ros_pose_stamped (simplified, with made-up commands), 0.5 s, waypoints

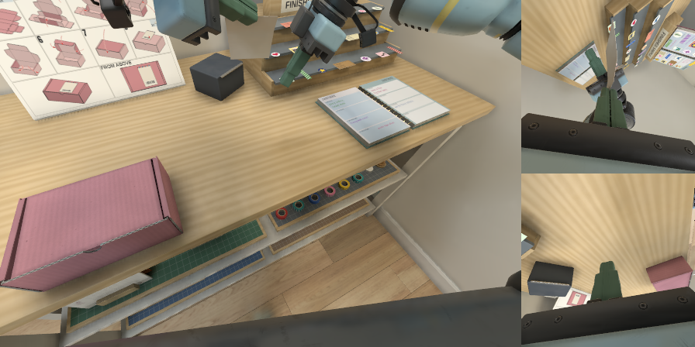R 632 -110 941, 1 47 -88, -100 1 0, 0. L 569 -28 1073, 55 -67 -50, 67 -1 74, 0. Base. Camera 228 -8 1162, 59 -7 -80, -11 -99 0
right_pose: {position: {x: 0.6316, y: -0.1096, z: 0.9409}, orientation: {x: -0.684, y: 0.687, z: 0.171, w: 0.175}}
right_gripper: {position: 0.0000}
left_pose: {position: {x: 0.5693, y: -0.0279, z: 1.0732}, orientation: {x: 0.710, y: 0.498, z: 0.036, w: 0.496}}
left_gripper: {position: 0.0000}
base: {forward: 0.0000, left: 0.0000, turn_left: 0.000}

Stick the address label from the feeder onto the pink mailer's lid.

right_pose: {position: {x: 0.6315, y: -0.1094, z: 0.9412}, orientation: {x: -0.685, y: 0.686, z: 0.170, w: 0.176}}
right_gripper: {position: 0.0005}
left_pose: {position: {x: 0.5693, y: -0.0277, z: 1.0734}, orientation: {x: 0.710, y: 0.498, z: 0.036, w: 0.496}}
left_gripper: {position: 0.0003}
base: {forward: -0.0522, left: 0.0247, turn_left: 0.120}
